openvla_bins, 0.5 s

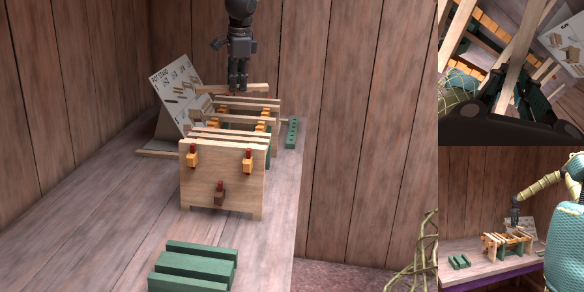R 53 -186 1248, -2 84 54, -14 -54 83, 23. Base. Camera 621, 0 -92 -40

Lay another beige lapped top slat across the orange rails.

127 191 75 137 186 153 1 128 128 128
